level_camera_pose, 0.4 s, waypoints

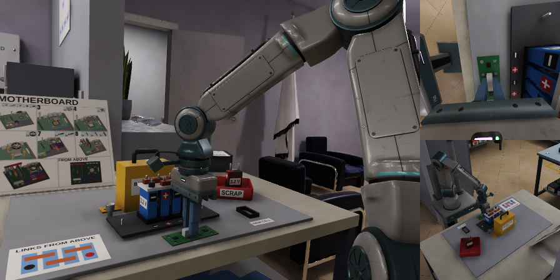R -25 261 592, 1 100 0, -59 1 80, 12. Base. Camera 289, 1 12 99, 100 -6 0
R494565398501600500441501580012 B500500500

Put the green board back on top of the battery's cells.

R493561399501600500441501580009
